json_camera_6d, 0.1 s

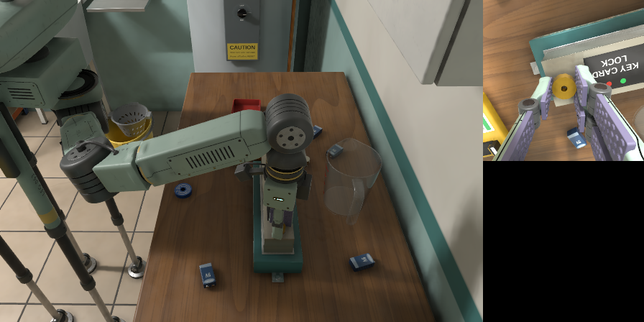R 74 124 722, 1 73 68, 27 -66 70, 23. Base. Camera 702, -2 -73 -68
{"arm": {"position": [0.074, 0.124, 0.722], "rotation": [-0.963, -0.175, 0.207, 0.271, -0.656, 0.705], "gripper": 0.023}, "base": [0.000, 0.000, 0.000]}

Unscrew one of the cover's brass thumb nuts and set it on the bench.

{"arm": {"position": [0.075, 0.124, 0.722], "rotation": [-0.929, -0.243, 0.279, 0.370, -0.634, 0.679], "gripper": 0.034}, "base": [0.000, 0.000, 0.000]}
